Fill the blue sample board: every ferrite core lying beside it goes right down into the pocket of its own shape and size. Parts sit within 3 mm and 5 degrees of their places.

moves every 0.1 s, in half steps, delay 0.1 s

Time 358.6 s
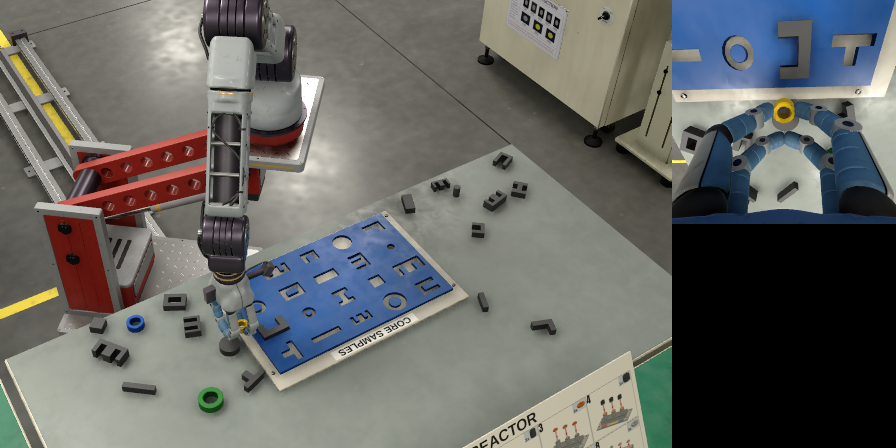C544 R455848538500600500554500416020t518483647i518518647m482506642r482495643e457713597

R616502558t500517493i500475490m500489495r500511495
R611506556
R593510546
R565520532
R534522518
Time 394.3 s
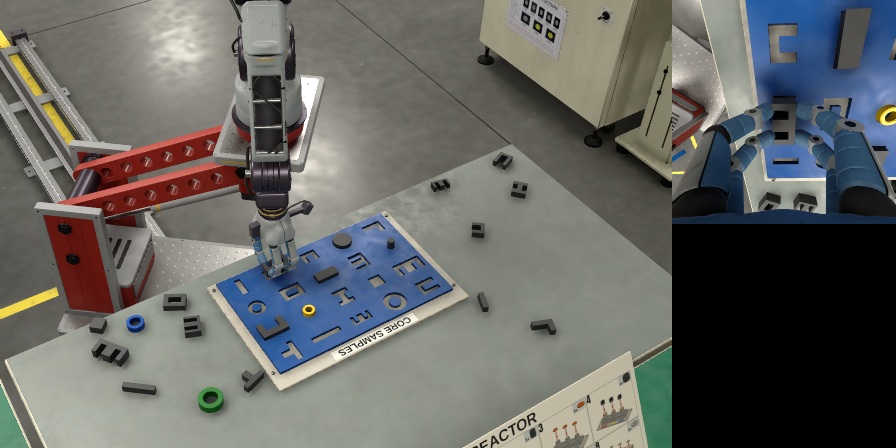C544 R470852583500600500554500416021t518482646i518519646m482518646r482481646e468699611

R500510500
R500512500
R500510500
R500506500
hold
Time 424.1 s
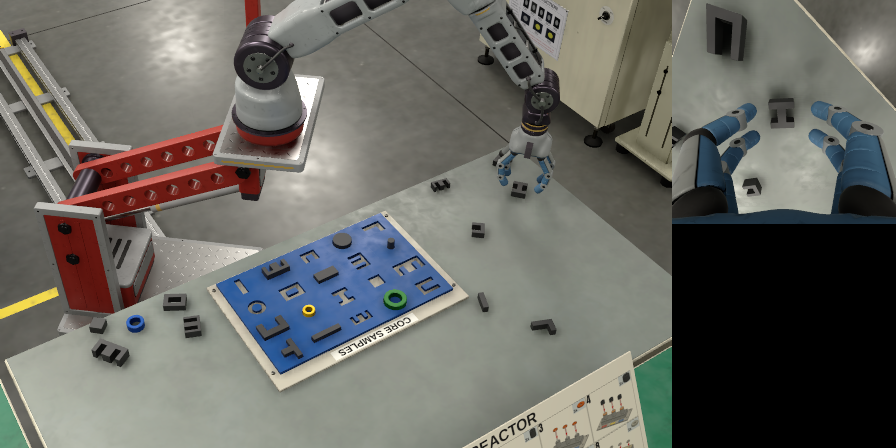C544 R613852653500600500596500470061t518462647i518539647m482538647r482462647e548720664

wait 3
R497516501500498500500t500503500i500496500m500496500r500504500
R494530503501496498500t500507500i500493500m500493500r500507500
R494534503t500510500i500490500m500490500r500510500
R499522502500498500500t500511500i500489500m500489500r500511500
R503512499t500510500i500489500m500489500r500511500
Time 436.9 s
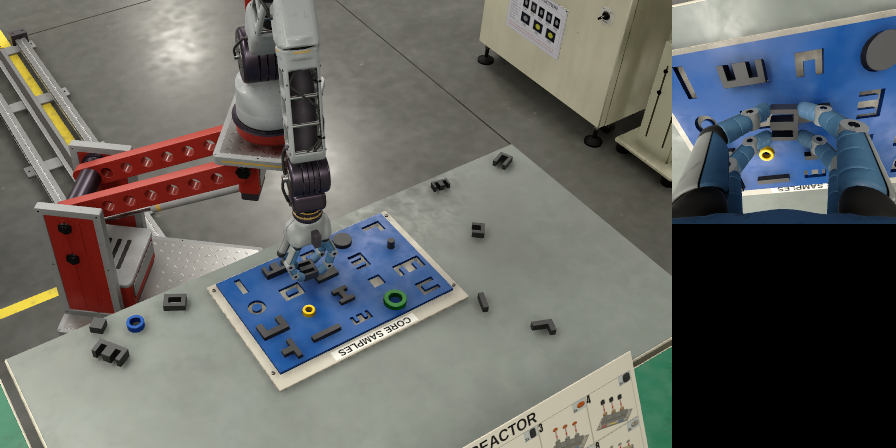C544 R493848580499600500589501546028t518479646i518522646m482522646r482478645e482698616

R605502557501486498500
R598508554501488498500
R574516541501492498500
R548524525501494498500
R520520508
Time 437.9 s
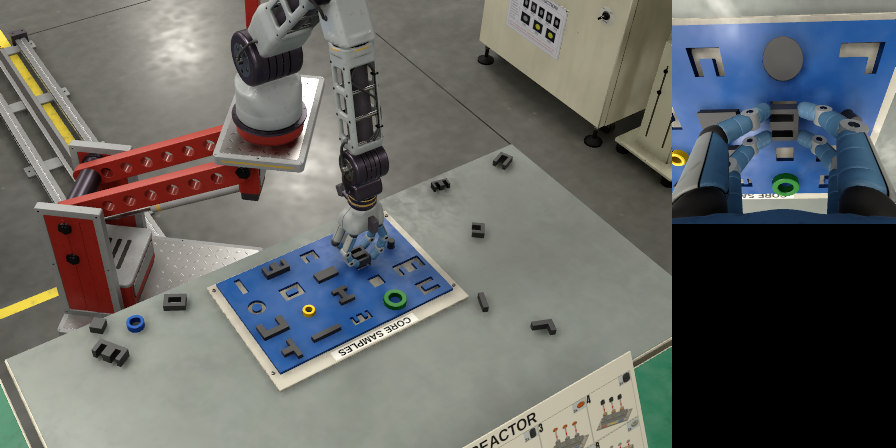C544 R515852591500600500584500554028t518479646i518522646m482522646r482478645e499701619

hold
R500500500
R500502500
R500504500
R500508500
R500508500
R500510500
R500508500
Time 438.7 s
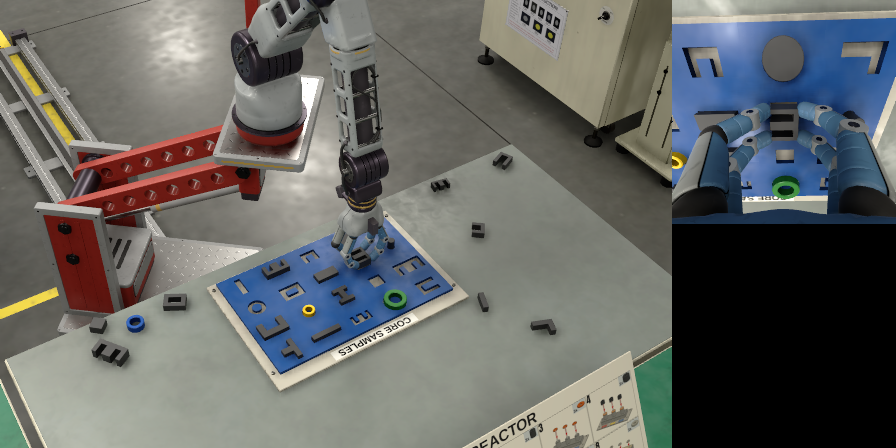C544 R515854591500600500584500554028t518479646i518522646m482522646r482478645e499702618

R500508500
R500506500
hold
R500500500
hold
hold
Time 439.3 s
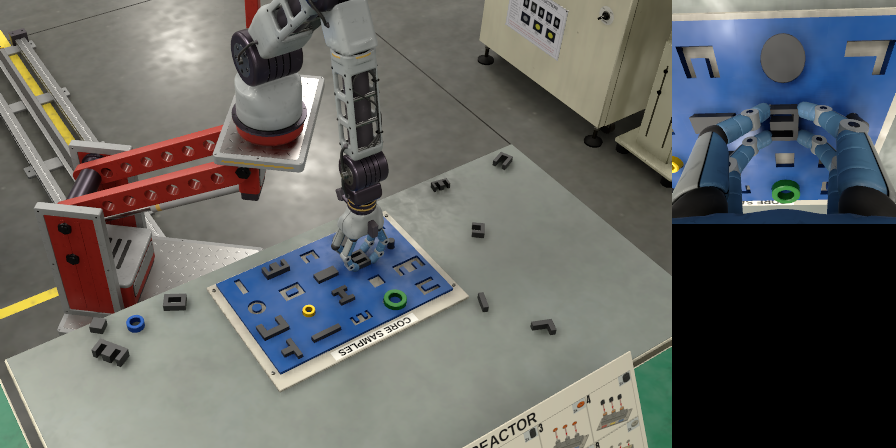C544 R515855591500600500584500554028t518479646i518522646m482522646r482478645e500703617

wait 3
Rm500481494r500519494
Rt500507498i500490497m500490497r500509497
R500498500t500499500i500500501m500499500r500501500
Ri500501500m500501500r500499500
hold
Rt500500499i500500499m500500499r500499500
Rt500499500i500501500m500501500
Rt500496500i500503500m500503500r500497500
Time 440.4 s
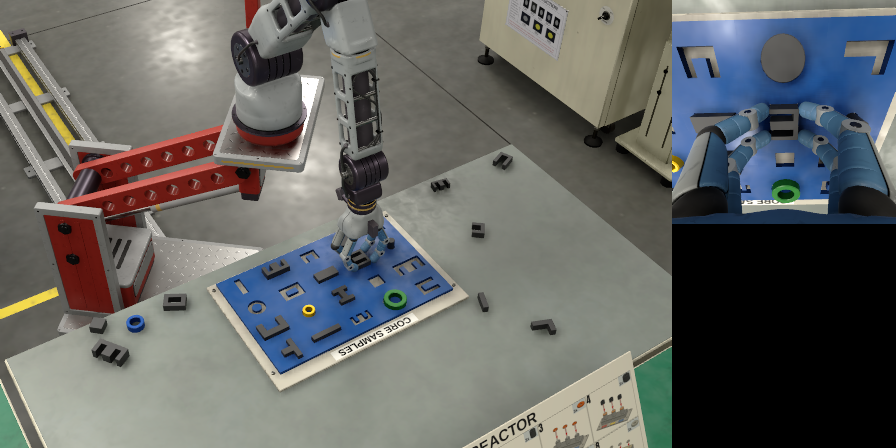C544 R515855591500600500584500554032t518476646i518525646m482524646r482476646e500703617

Ri500503500m500503500
hold
R500496500t500497500i500503500m500503500r500497500
R500490500t500494501i500506501m500506501r500493501
R494482499500502500500t500491501i500509501m500509501r500490501
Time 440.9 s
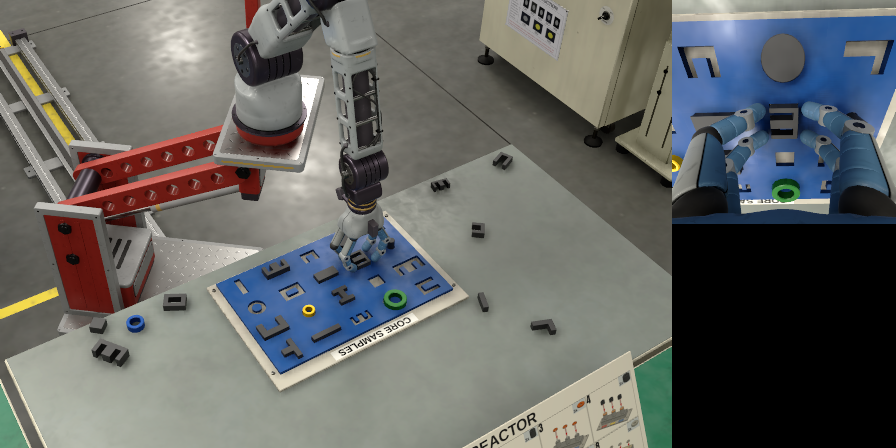C544 R515855591500600500584500554041t518471646i518528646m482528646r482472646e500703617

R484472496500510500500t500492500i500508500m500509500r500491500
R457472487500526500500t500495500m500506500
R424480476500548500500i500503500
R395492468500566500500r500499500
R378496461500576500500
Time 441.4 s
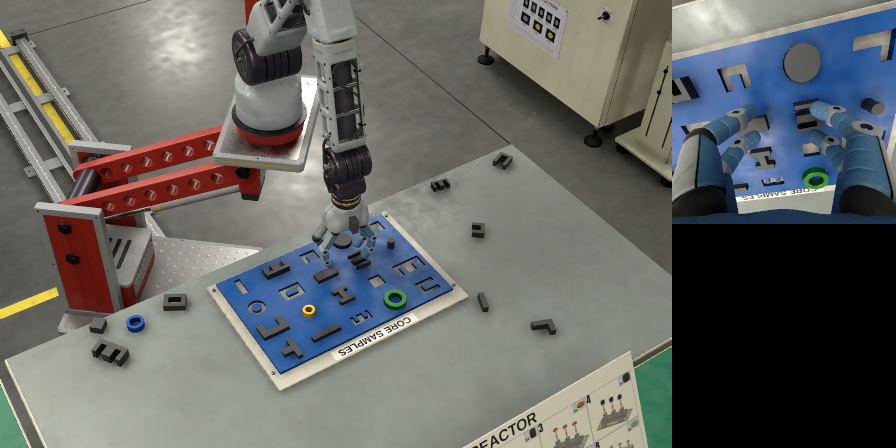C544 R504849588500600500594500533059t518462647i518537647m482538646r482462646e492698619

R372500460502580501500
R370500459501582503500
R370500459499582502500
R368500458499582502500
R368502458499582502500
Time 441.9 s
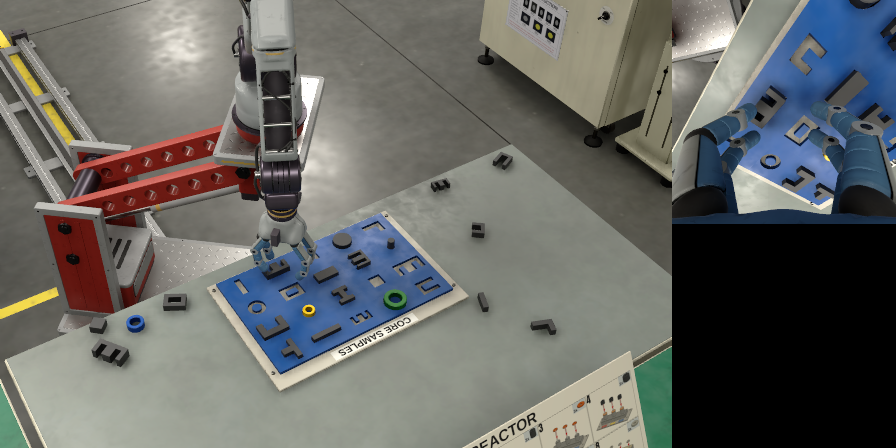C544 R472849578501600500593499464060t518462647i518538647m482538646r482462646e471698613

R370500459501582503500
R370500459501582503500
R370500459499582502500
R372502460499580502500
R375504462499578502500
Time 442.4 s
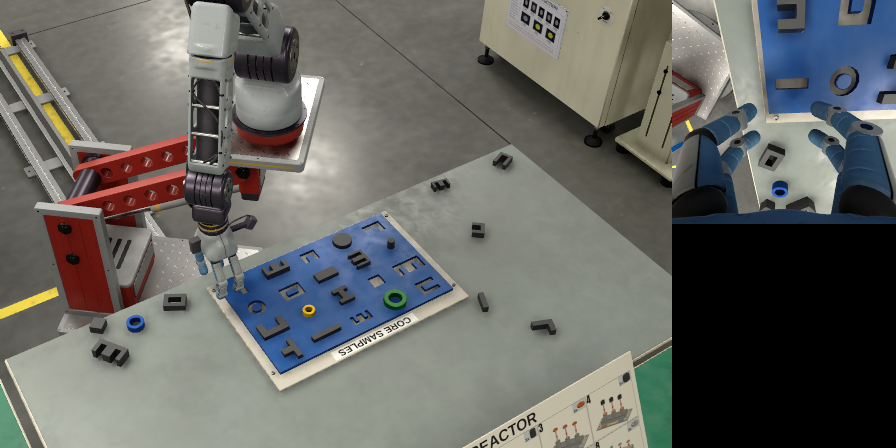C544 R439849568501600500547500412060t518462647i518538647m482538646r482462646e450701610

R396508466501566503500
R425512475499546502500
R460514486499526502500
R482512495
R496506498
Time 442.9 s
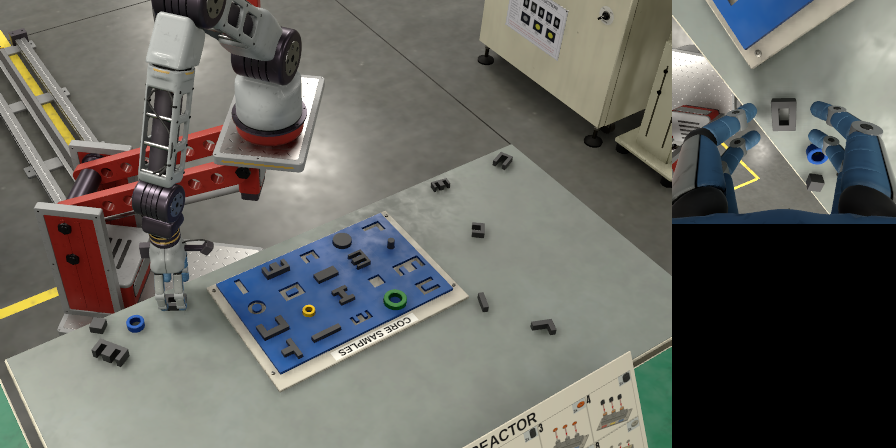C544 R419852562500600500505500400060t518462647i518538647m482538646r482462646e436708607

hold
hold
hold
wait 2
R500516500t500504500i500496500m500497500r500503500
R499530502t500507500i500493500m500493500r500507500
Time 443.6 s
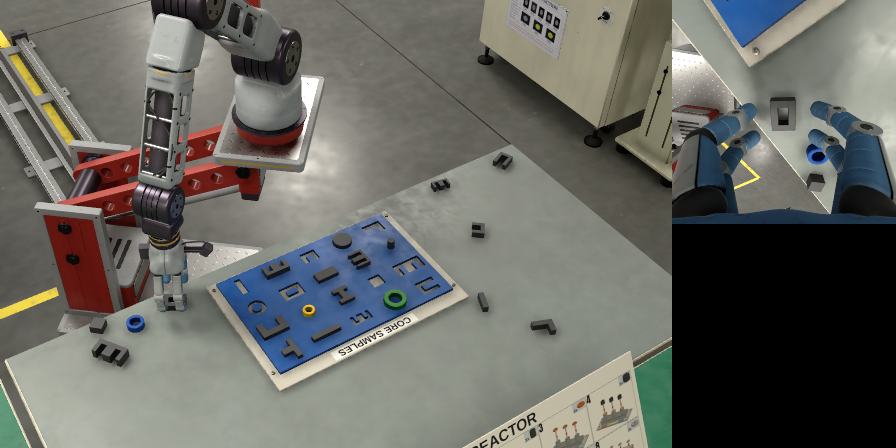C544 R419852562500600499505500400060t518462647i518538647m482538646r482462646e436708607

R499532502t500510500i500490500m500490500r500510500
R500522500t500510500i500489500m500489500r500511500
R500512500t500504500
Rt500505499i500492499m500493499r500507499
Rt500502500i500499500m500499500r500501500
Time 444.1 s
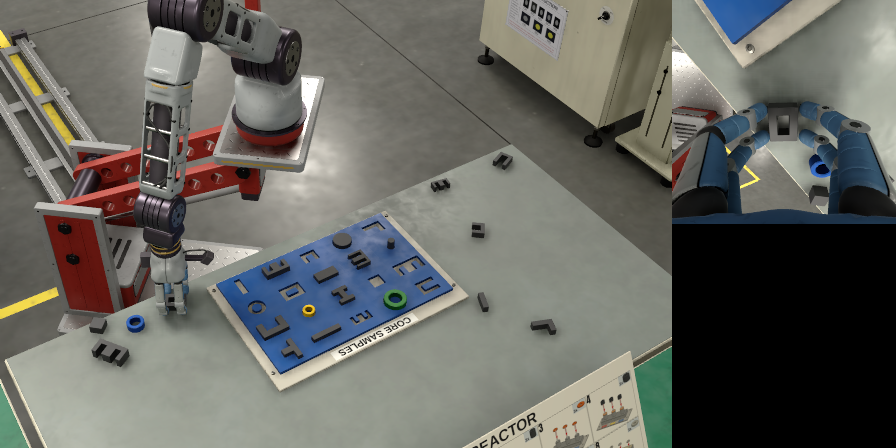C544 R419858562500600500505500400035t518474647i518525647m482525647r482475646e435712603

Rt500504500i500497500m500497500
Rt500504499i500492498m500493499r500507499
Rt500510496i500483494m500484495r500516495
Rt500516494i500476490m500477491r500523491
Ri500477491
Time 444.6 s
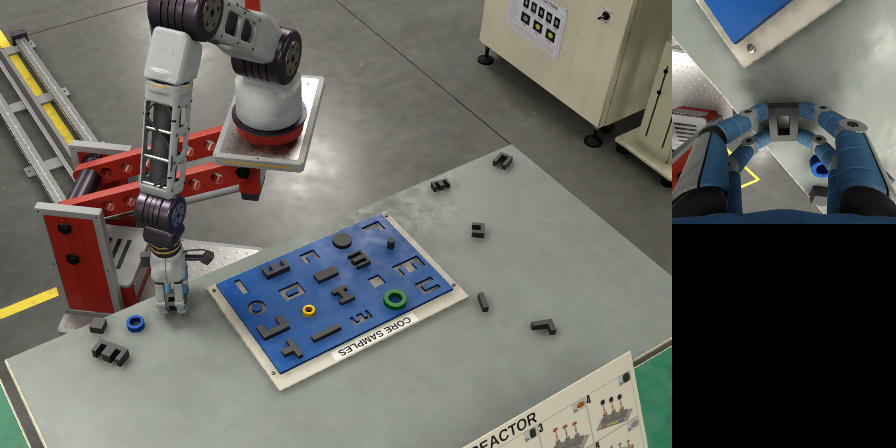C544 R419858562500600500505500400029t518477646i518522646m482522646r482477646e435712603

Rr500522492
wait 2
R501490498
R504478500500498500500
R523460503500494500500
R546450506501488498500
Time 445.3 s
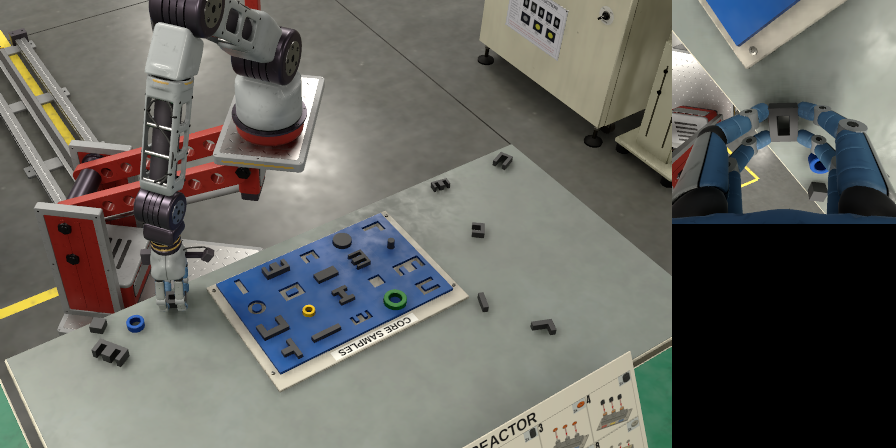C544 R419855562500600500506500400029t518477646i518522646m482522646r482477646e435710604

R581458509500480500500
R609476512500474500500
R628492515500470500500
R629496516501468498500
R632500515501468498500
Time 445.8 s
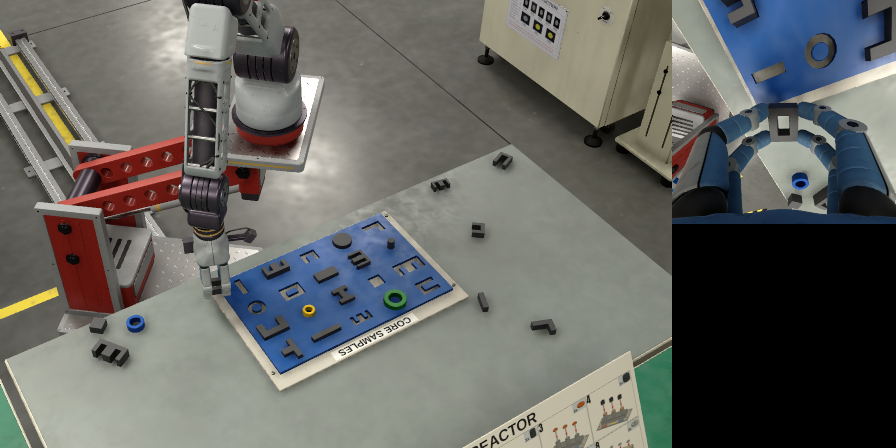C544 R444848565500600499526500403029t518477646i518522646m482522646r482477646e450702609

R629500516501468498500
R627504517500468500500
R617508514500472500500
R589516511501478498500
R555522506501486498500
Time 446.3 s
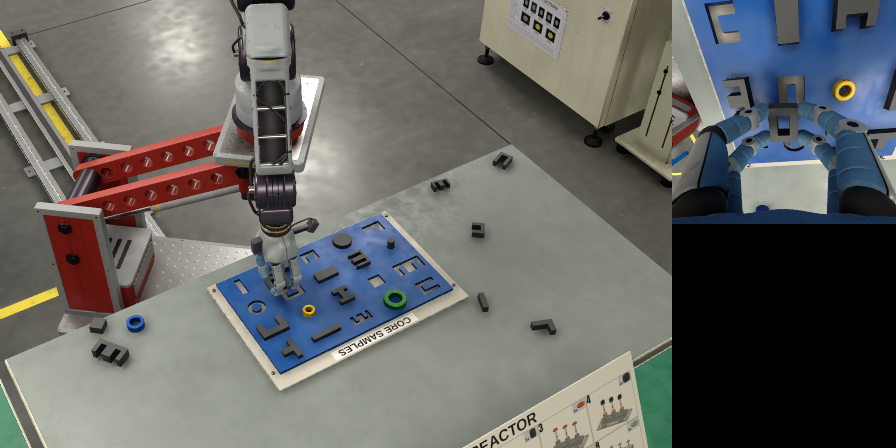C544 R475849568499600500550500414029t518477646i518522646m482522646r482477646e469701609

R523520503
R509514500
hold
hold
hold
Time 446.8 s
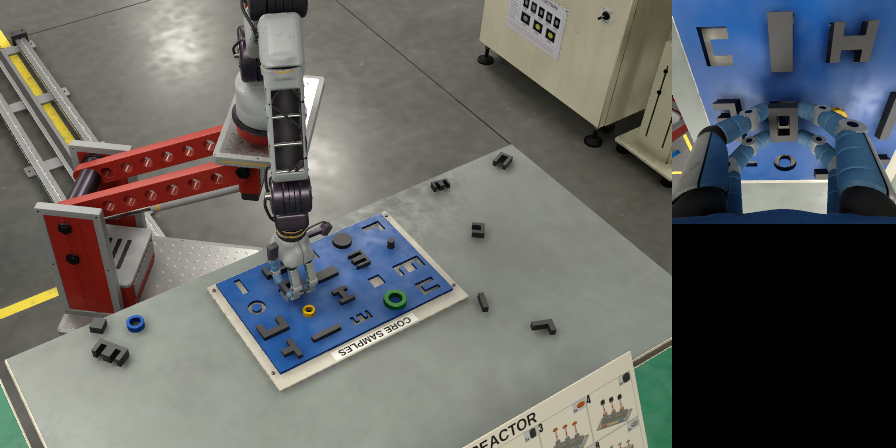C544 R480853569500600500554500416029t518477646i518522646m482522646r482477646e474704607

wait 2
R500502500
hold
R501504498
R500506500
R500510500
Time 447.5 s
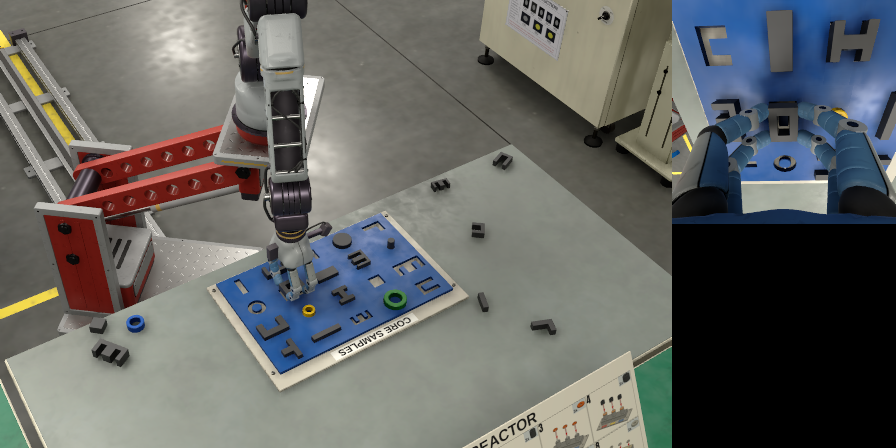C544 R480853569500600500554500416029t518477646i518522646m482522646r482477646e474704606

R500510500
R501508498
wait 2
R500502500t500511496i500483494m500484494r500516494
Rt500504499i500494499m500494499r500506499
Rt500499500i500501500m500501500r500500501
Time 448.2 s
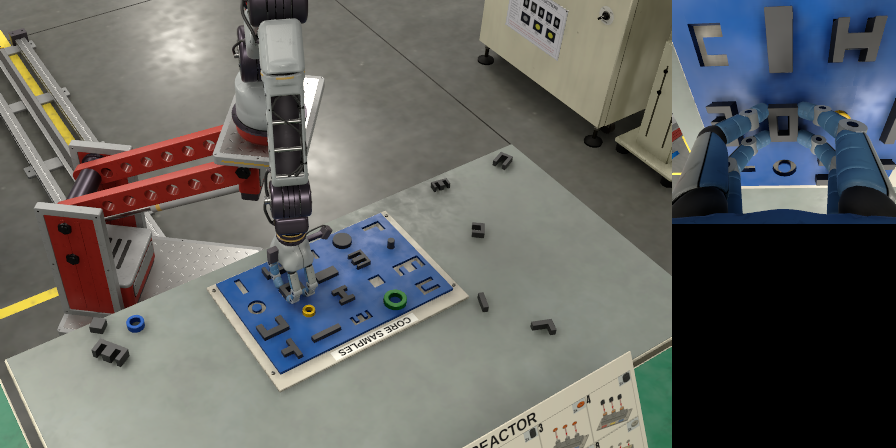C544 R480855569500600500554500416029t518477646i518521646m482522646r482477646e475705605

Rr500499500
R500504500i500501500m500501500
Rt500499500r500499500
Rt500497500i500503500m500503500r500497500
Rt500496500i500505500m500505500r500496500
Ri500506500m500505500r500495500
Rm500505500
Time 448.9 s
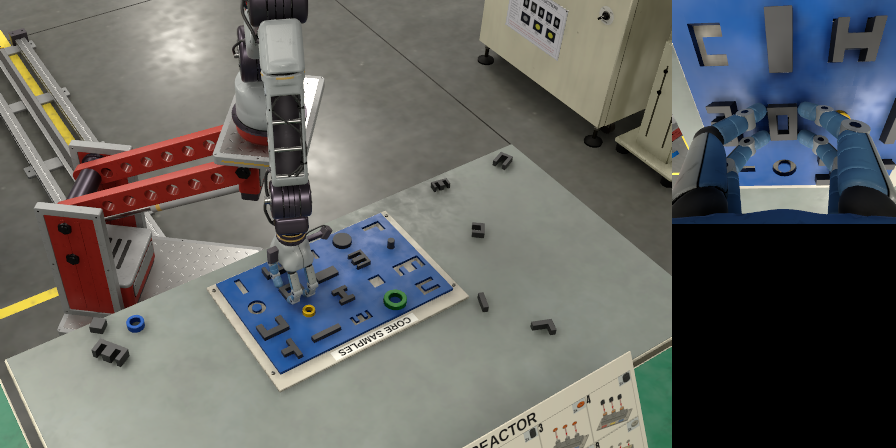C544 R480855569500600500554500416036t518473646i518524646m482525646r482474646e475705605

R499500502t500497500i500507501m500506501r500494501
R497494501t500493500i500511501m500511501r500490501
R486482497500502500500t500490500i500515500m500515500r500486500
R469468491500504500500i500509500m500509500r500492500
R439466482500508500500i500503500m500503500r500498500
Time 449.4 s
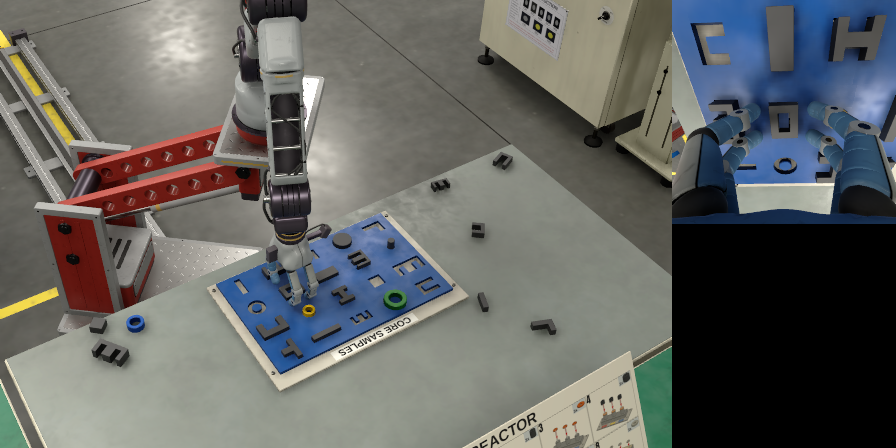C544 R478853568500600500553500415060t518463646i518539646m482539646r482461646e472703607

R409478475500512500500i500499500
R385490469500516500500m500498500
R377498467500516500500
R375500466500516500500
R375500466500516500500
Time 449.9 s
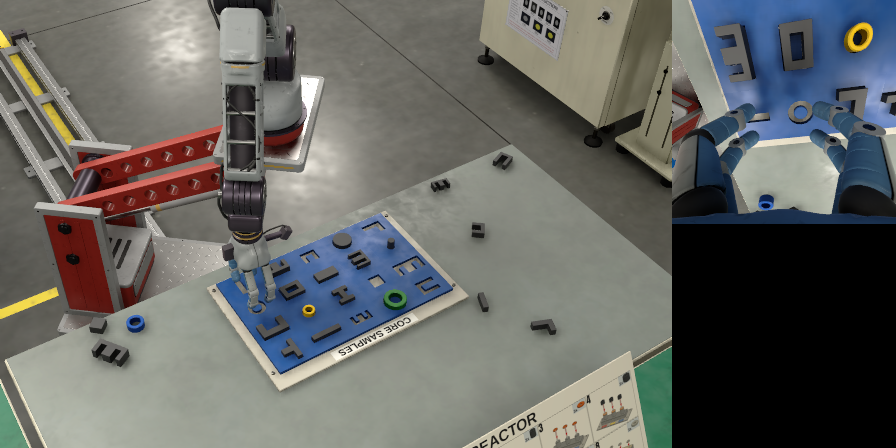C544 R456849562501600500544500410063t518461646i518540646m482539646r482461647e459703607

R375500466499516502500
R375502466501516503500
R375500466501516503500
R374502466500516500500
R378502466499516502500
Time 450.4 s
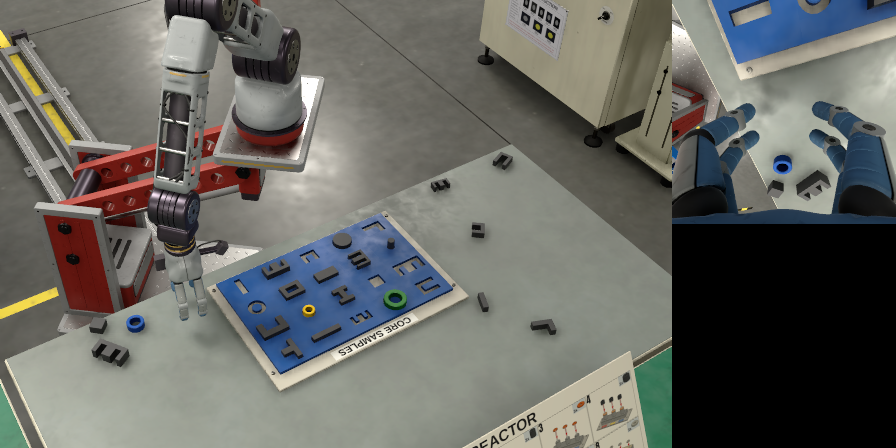C544 R424849554500600500531500405063t518461646i518540646m482539646r482461647e440708605

R382504467499516502500
R404508472499512502500
R431512482500508500500
R464514490
R484510496499502502500
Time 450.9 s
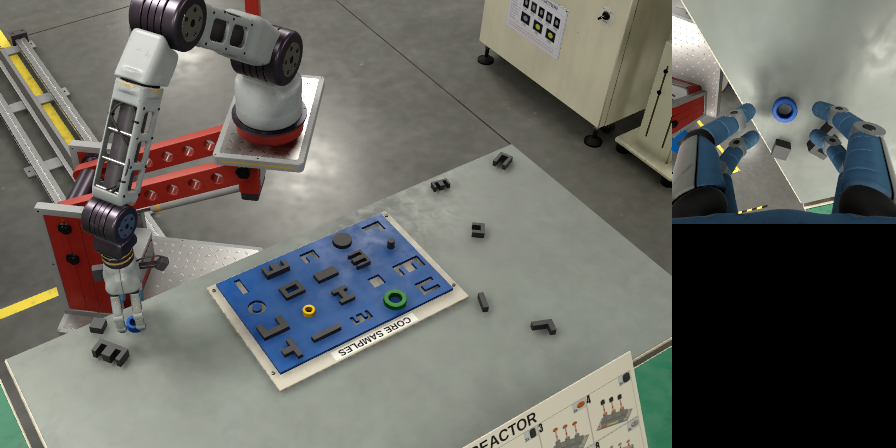C544 R398850547501600500520500402063t518461646i518540646m482539646r482461647e426717602

R496506498
hold
hold
hold
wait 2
R500516500t500503500i500497500m500497500r500503500
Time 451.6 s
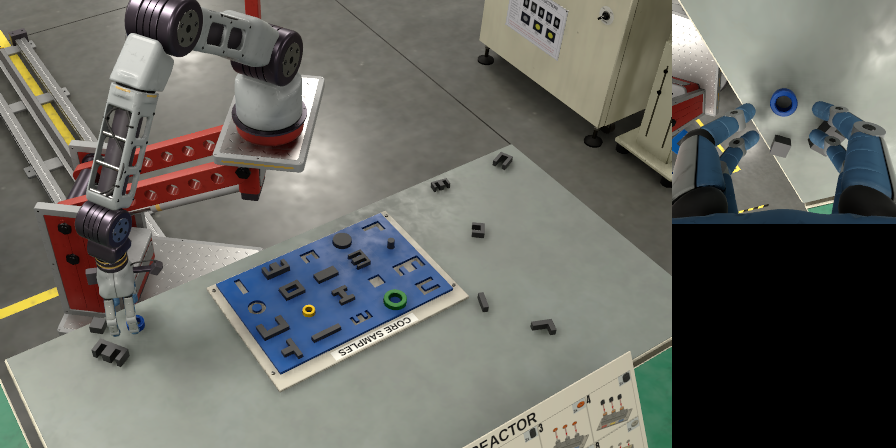C544 R396852547500600500519500402063t518461646i518540646m482539646r482461647e425718602

R500530500t500507500i500493500m500493500r500507500
R500532500t500510500i500490500m500490500r500510500
R500522500t500511500i500489500m500489500r500511500
Rt500511500i500489500m500489500r500511500
R500506500t500503499i500494499m500494499r500506499
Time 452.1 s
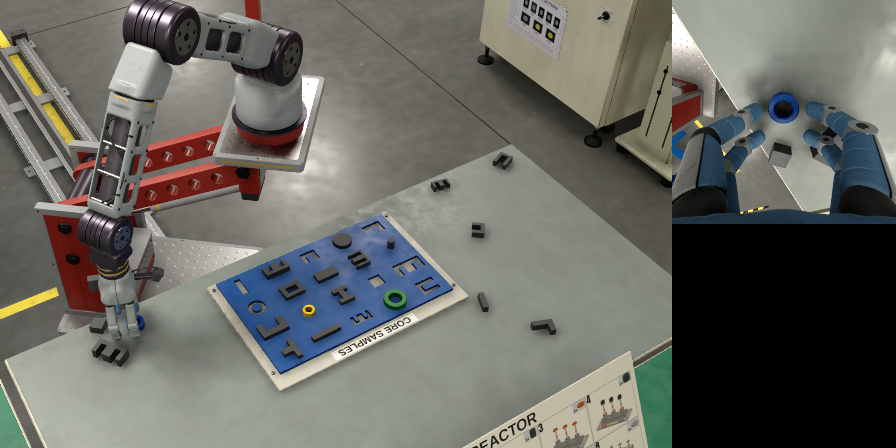C544 R396857546500600500519500402044t518471646i518530646m482530646r482470647e424721600

Rt501500500i500500501m500500501r500501500
Rt500499500i500501500m500499500r500502500
Rt500503500i500495499m500496499r500505499
Rt500509498i500485496m500486496r500514496
Rt500515495i500478492m500479492r500521492
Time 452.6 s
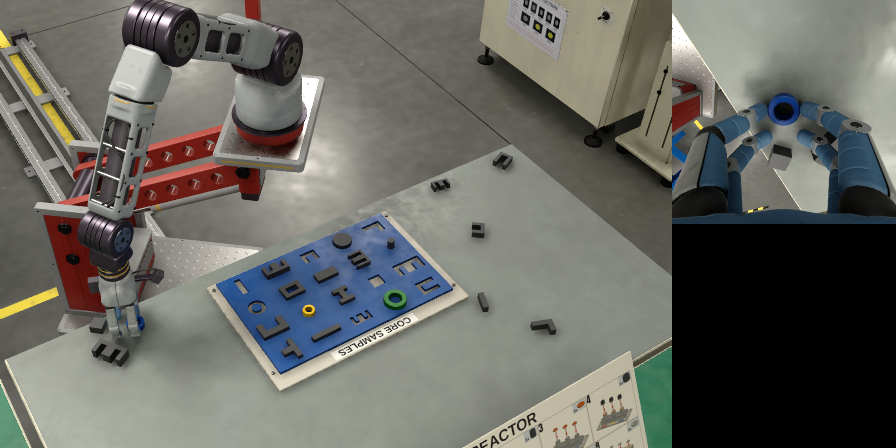C544 R396858546500600500519500402033t518476646i518524646m482522646r482479646e424722599

Rt500516495i500478492m500482493r500518493
Rt500516495i500479493m500489497r500510497
Rt500513496i500483495m500498501r500501501
Rt500510497i500486496m500502502r500497502
Rt500507498i500489497m500506502r500495502
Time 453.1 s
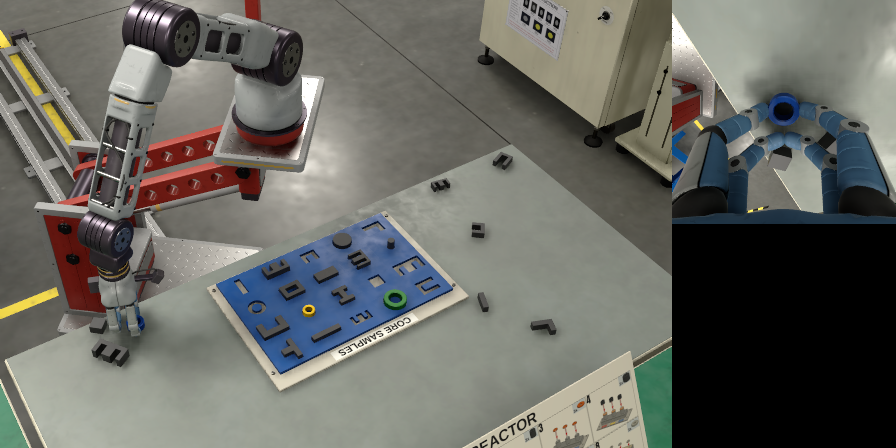C544 R396858546500600500519500402030t518477646i518523646m482507642r482493642e424722599

Rt500505499i500492498m500508502r500493502
R500494500t500509497i500487496m500502500r500499500
R500486500t500515495i500479493m500491496r500509496
R512470502500502500500t500517494i500476491m500487494r500513494
R534454504t500518494i500475491m500489496
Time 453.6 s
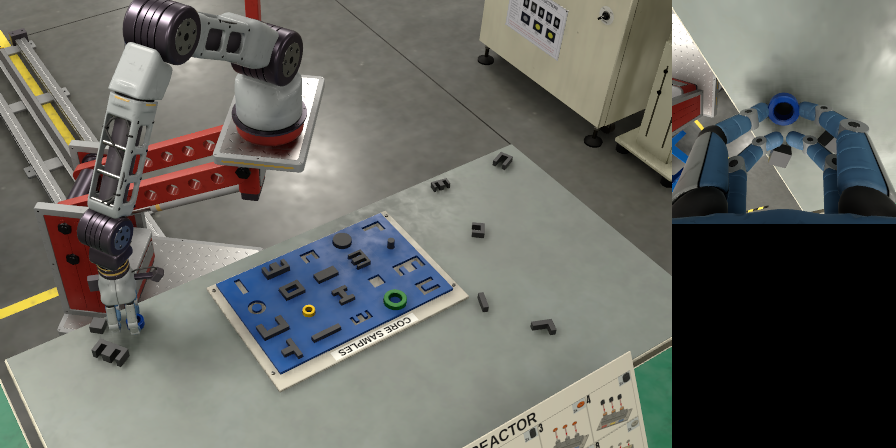C544 R397855547500600500519500402030t518477646i518523646m482507641r482494641e424720600

R567450510500504500500r500507497
R599468518500506500500
R621486523500508500500
R629496525501510498500
R629498525501510498500
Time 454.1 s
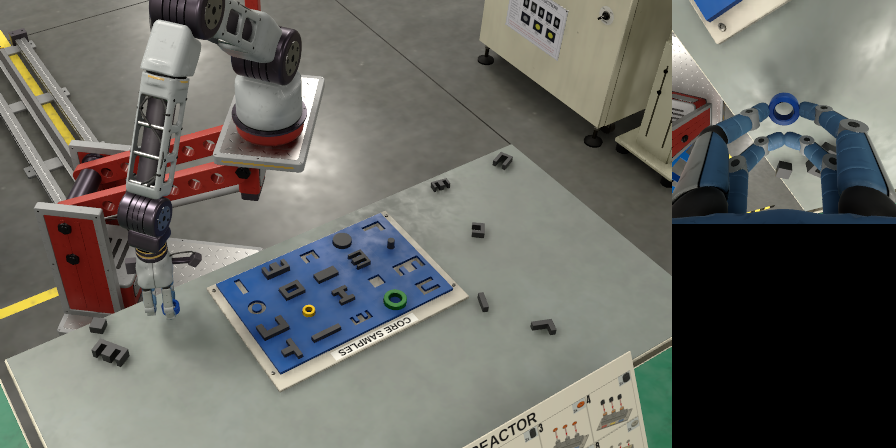C544 R418848550499600499514499401030t518478646i518523646m482506641r482494641e436711604

R632498524501508498500
R629502525500508500500
R624504522500508500500
R603512520501508498500
R572520513
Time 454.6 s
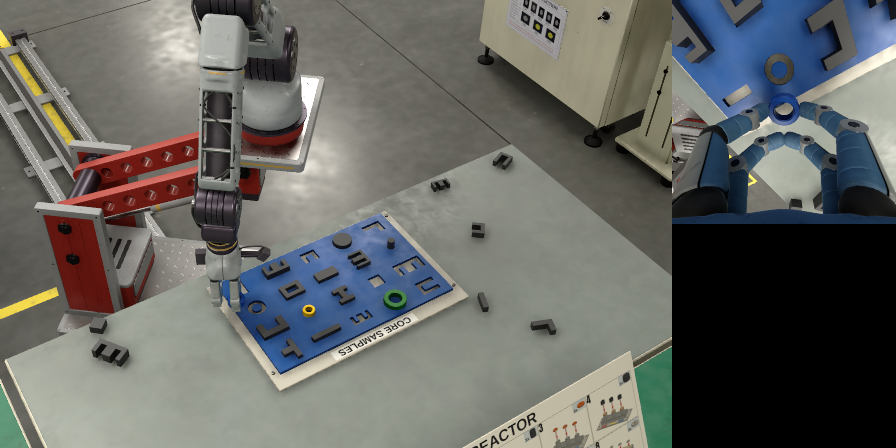C544 R450849556499600499507500400030t518478646i518523646m482506641r482494641e454705605

R538524509501502498500
R515518501
R502508501
hold
R500500500
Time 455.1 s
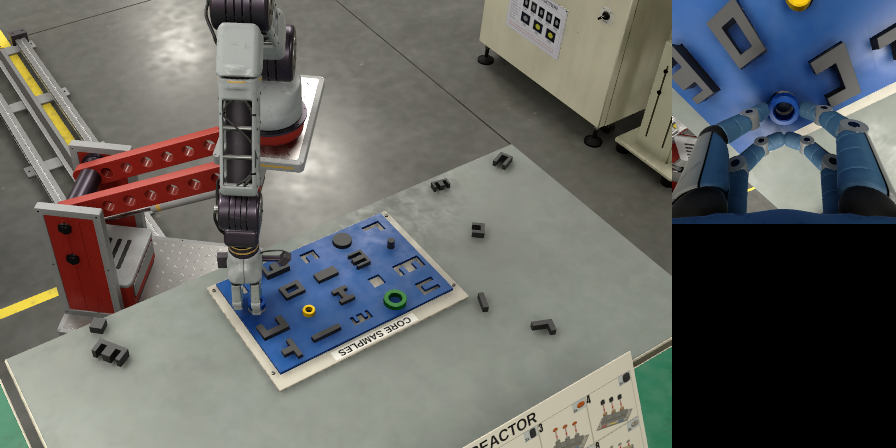C544 R457853557500600500505500400030t518478646i518523646m482506641r482494641e460707602

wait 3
R500500500
R502502501
R501504503
R499508502
R500508500
R500510500
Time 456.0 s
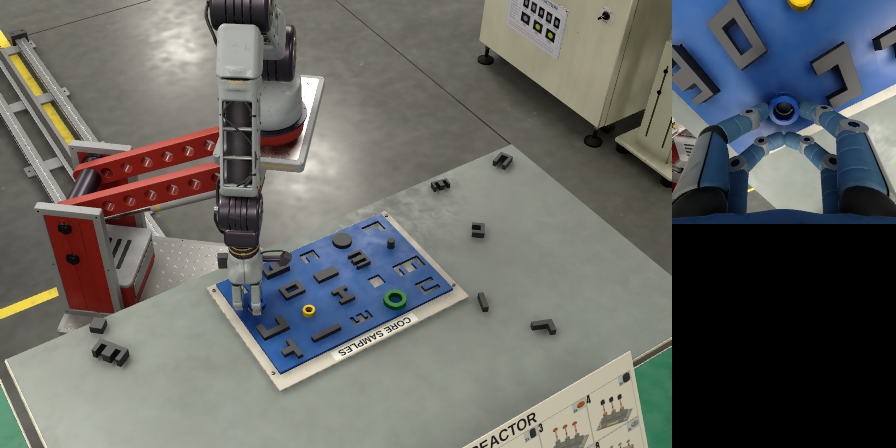C544 R458854558500600500505500400030t518478646i518523646m482506641r482494641e460708602

R500508500
hold
hold
hold
Rt500513496i500481494m500495498r500506498
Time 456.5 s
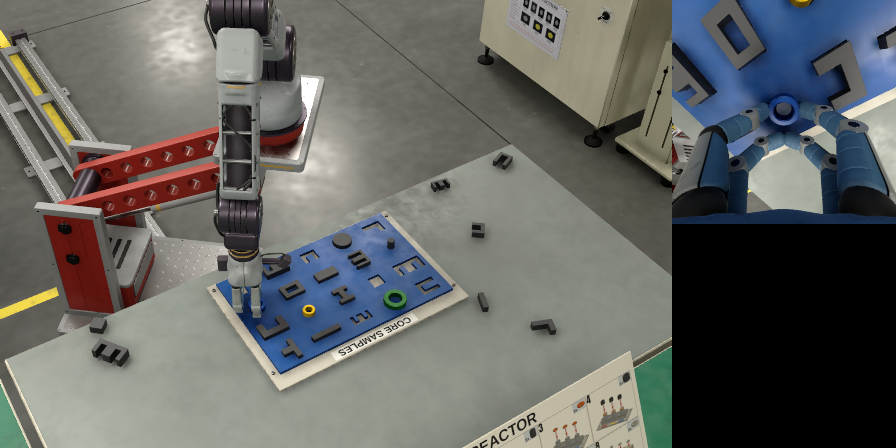C544 R458855557500600500505500400030t518478646i518523646m482506641r482494641e460709601

R500502500t500505498i500493498m500498499r500502499
Rt500499500i500501500m500501500r500499500
hold
Ri500501500m500501500r500499500
Rt500500499i500501500m500501500r500499500
Rt500498500i500503500m500503500r500497500
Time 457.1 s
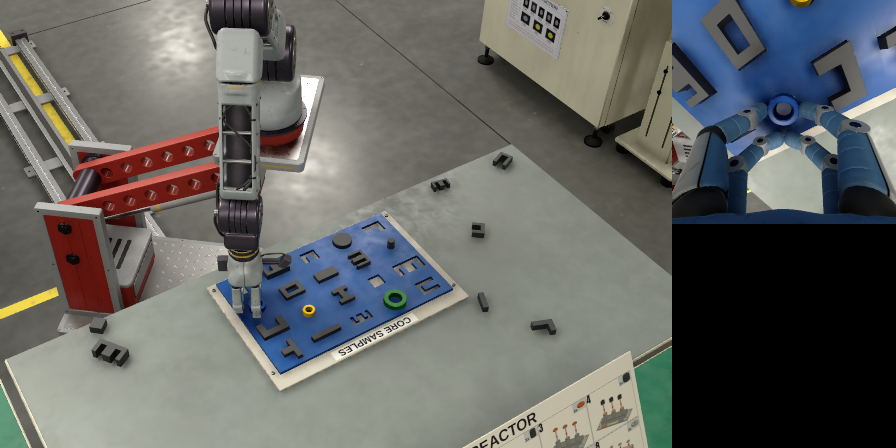C544 R458855557500600500505500400033t518475647i518524646m482508642r482492642e460709601

Rt500494500i500507501m500510502r500490502
Rt500494500i500508501m500516504r500485504
Rt500494500i500508501m500515504r500485504
R502498501t500498500i500508501m500511502r500489502
R502490501t500497500i500511501m500510501r500490501
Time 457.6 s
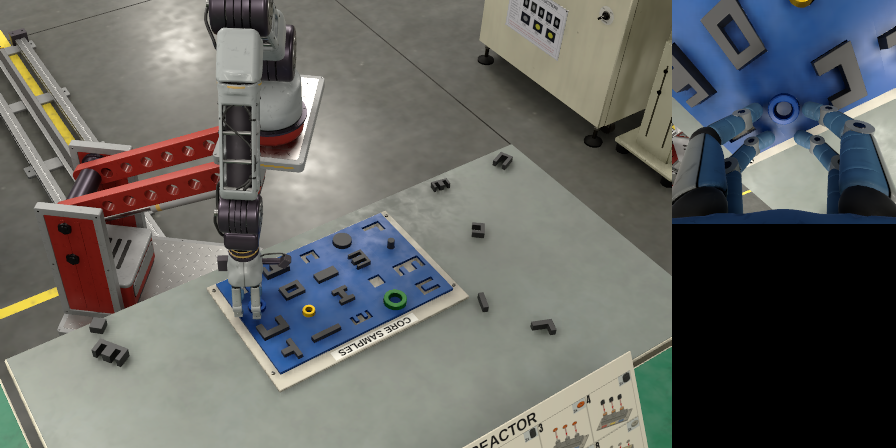C544 R458855558500600500505500400046t518468646i518530646m482523646r482477646e460708601

R512476506500504500500t500495500i500512500m500510501r500490501
R529460513500512500500t500496500i500503499
R558458528499522502500t500499500i500498500
R587472541501534503500t500501500i500495500
R607488554502542501500
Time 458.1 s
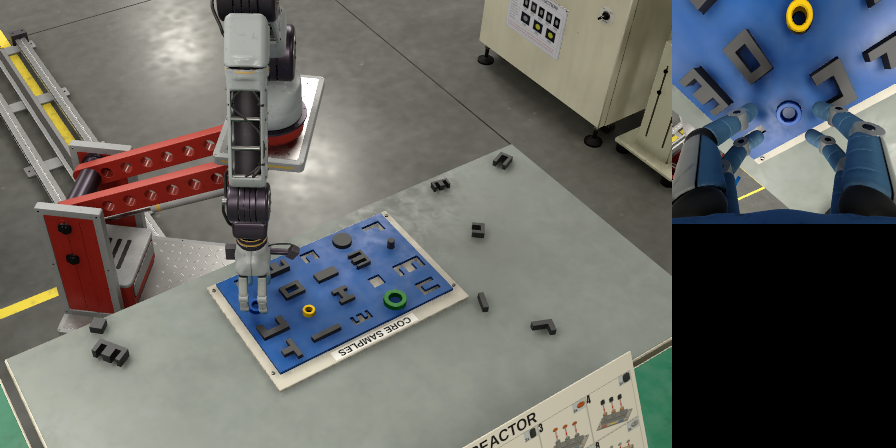C544 R463848560500600499497499400059t518464646i518539646m482534647r482466647e463703606

R615496556500546500500
R616498558500546500500
R617500557501546498500
R617500557501548498500
R617500557501548498500
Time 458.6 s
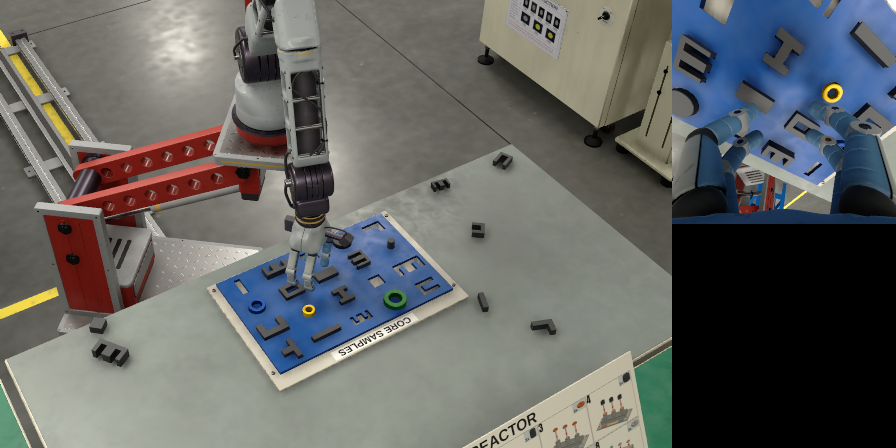C544 R492847574499600500460500408055t518465646i518536647m482534647r482466647e481699614

R616500558500548500500
R617500557500546500500
R617500557500546500500
R617500557501548498500
R616500558501548498500
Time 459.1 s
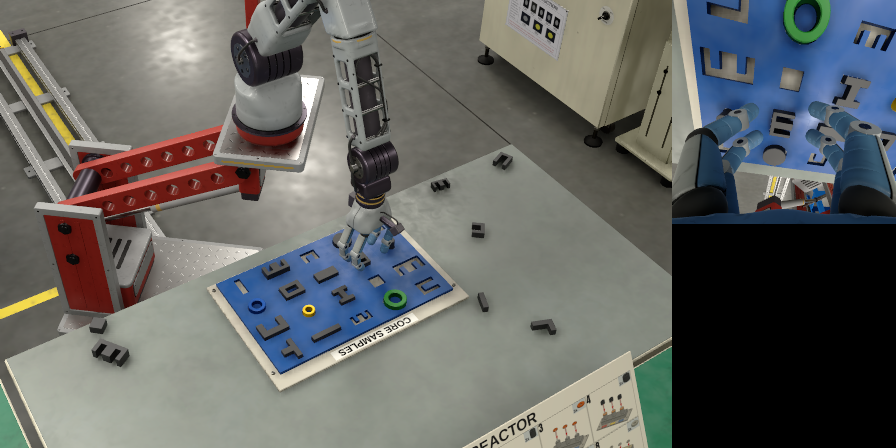C544 R524847590499600500424499435055t518465646i518535647m482534647r482466647e503699625

R617500557499548497500
R617502557500546500500
R617500557500546500500
R619500558501548498500
R617500557501548498500
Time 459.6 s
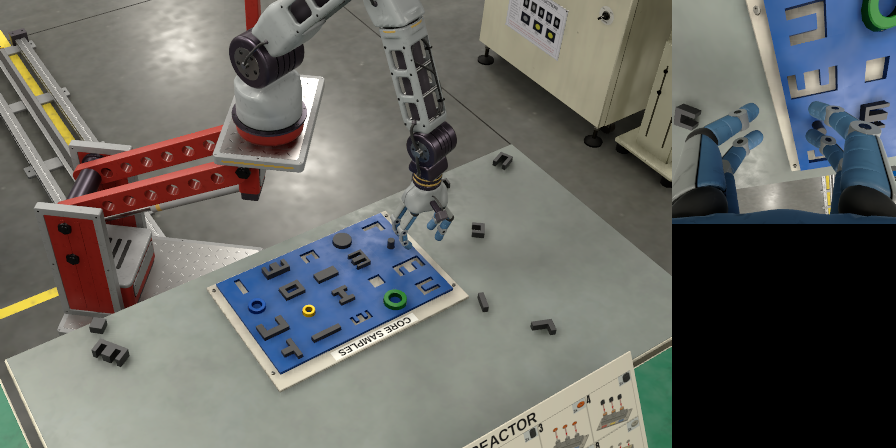C544 R551847603499600500406499466055t518465646i518535647m482534647r482466647e516702633

R616504554501546498500
R612506554500544500500
R591512545500536500500
R563522531500526500500
R535524516501514498500
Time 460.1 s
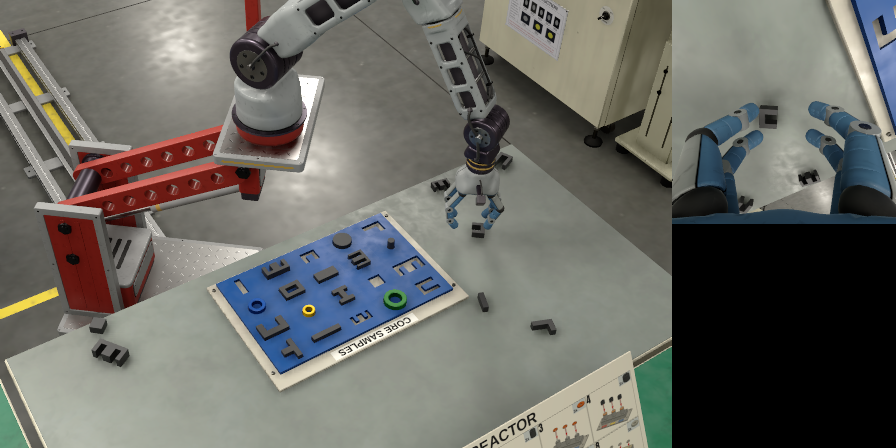C544 R579848617499600500400499504055t518465646i518535647m482534647r482466647e531709642

R515518506499506497500
R504508502
R500504500
hold
hold
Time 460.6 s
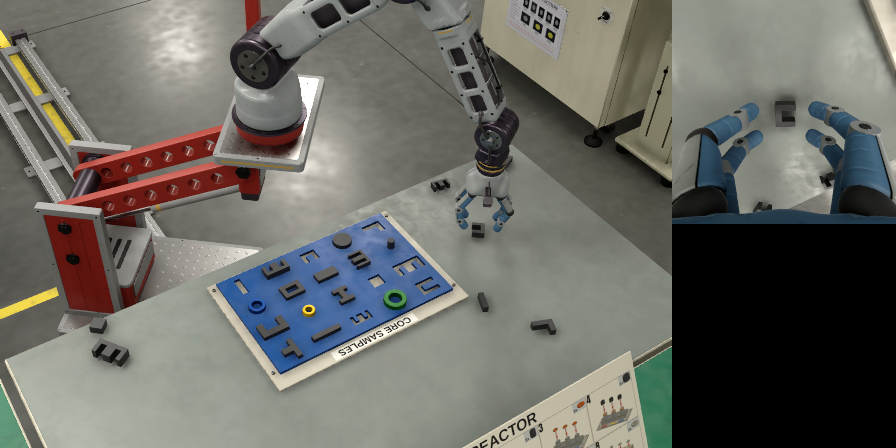C544 R584852619500600500401500510055t518465646i518535647m482534647r482466647e535712643

hold
hold
R497514501t500503500i500497500m500496500r500504500
R497528501t500507500i500493500m500493500r500507500
R497532501t500510500i500490500m500490500r500510500
R500524500t500511500i500489500m500489500r500511500
